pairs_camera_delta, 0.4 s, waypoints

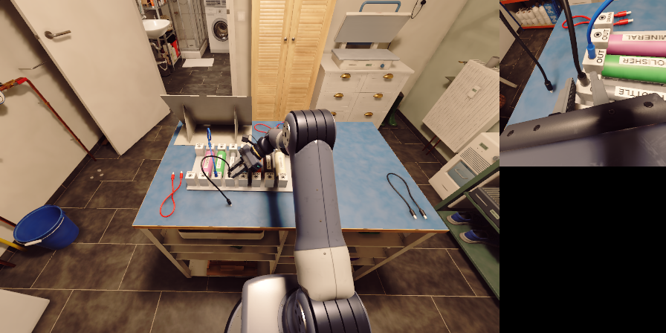R -72 24 795, -77 60 20, -39 -70 61, 25. Base. Camera 692, 0 -68 -74

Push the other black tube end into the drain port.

position x=+95 y=-57 z=-23 rotation rx=-0.8 ry=+10.3 rz=+1.3 | base forward=+0 left=+0 turn_left=+0.0
